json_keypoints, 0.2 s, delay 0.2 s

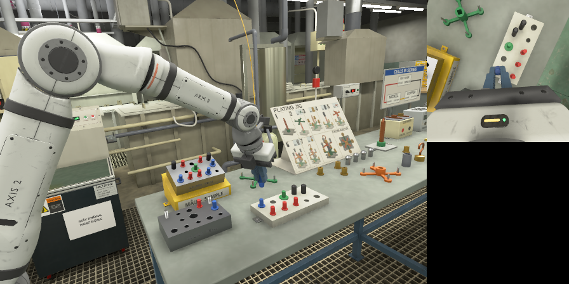R 676 -108 119, 42 7 -91, 16 -99 0, 11. Base. Camera 139 -493 415, 66 71 -26, 71 -70 -9
{"arm": {"points": [626.2, -116.8, 227.3, 673.7, -92.8, 118.6, 678.7, -123.5, 118.5]}, "base": [0.0, 0.0, 0.000]}

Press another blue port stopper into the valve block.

{"arm": {"points": [529.7, -88.4, 231.5, 576.4, -65.7, 122.9, 581.4, -85.1, 122.8]}, "base": [-0.1, 0.0, 0.000]}
